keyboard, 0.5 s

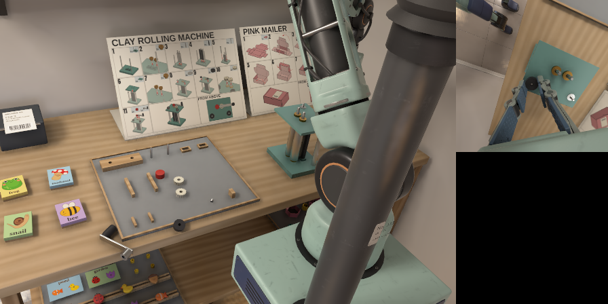R 312 522 947, 0 100 0, -89 0 45, 25. Base. Camera 698, 5 57 82, 100 -9 0

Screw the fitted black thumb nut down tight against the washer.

> w1 z15
